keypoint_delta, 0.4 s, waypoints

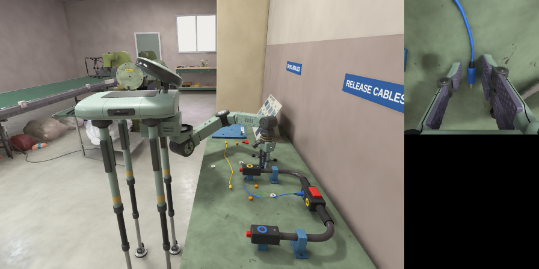R 337 611 1103, 0 100 1, -27 -1 96, 30. Base. Camera 633, -1 36 93, 100 2 0

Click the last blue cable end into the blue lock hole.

R500503500491500529507501471 B500500500
